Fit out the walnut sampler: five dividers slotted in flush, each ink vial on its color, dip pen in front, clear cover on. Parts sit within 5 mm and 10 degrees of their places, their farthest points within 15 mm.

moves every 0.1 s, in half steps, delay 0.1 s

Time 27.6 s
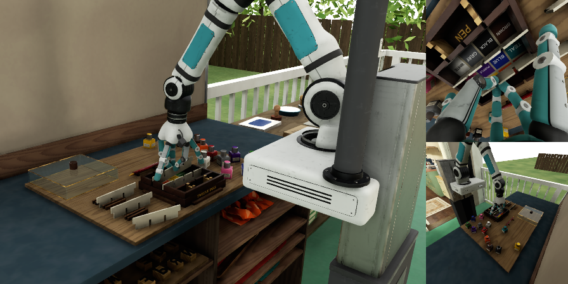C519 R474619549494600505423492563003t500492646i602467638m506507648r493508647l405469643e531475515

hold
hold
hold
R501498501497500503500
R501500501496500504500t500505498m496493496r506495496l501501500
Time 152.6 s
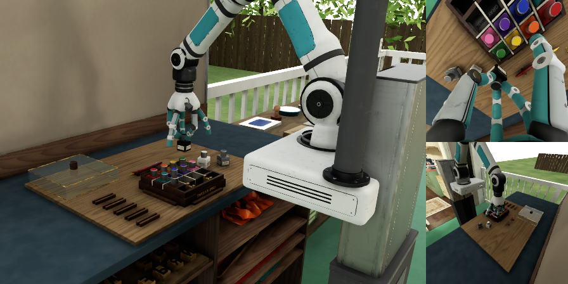C519 R480602574500600500426500568017t500483647i589471645m509512647r490514647l411471645e538474522

R511498396497510500500
R512498397497510500500
R511498401500510500500
R510500410500510500500
R509512435497508500500
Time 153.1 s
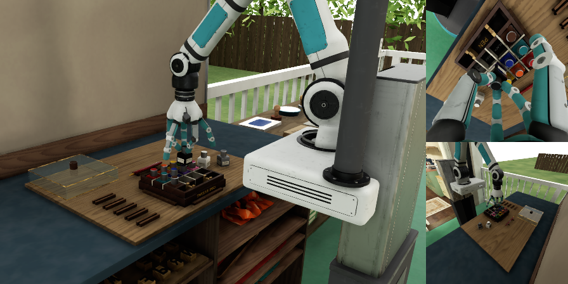C519 R482602545500600501433499575017t500483647i589471645m509512647r490514647l411471645e544468508

R506526462
R504530483
R503528494
R503514500
hold
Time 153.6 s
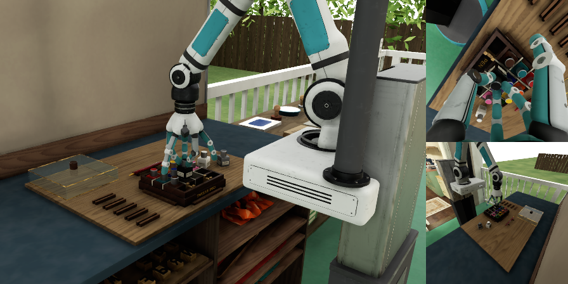C519 R483609535501600500436500577017t500483647i589471645m509512647r490514647l411471645e542468506

hold
R503498500
hold
R503498503
Rm497495497r505494496
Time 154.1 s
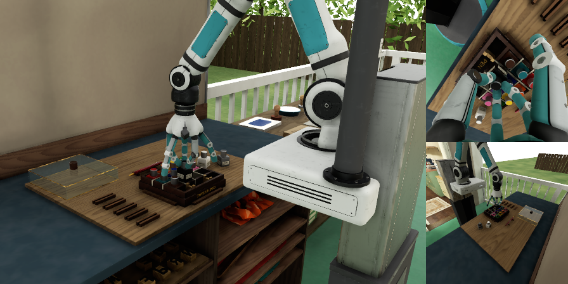C519 R483609535500600500436500577017t500483647i589471645m509512647r490514647l411471645e541468506

R504498502
hold
hold
R501498501503498497500
R500502503505498493500
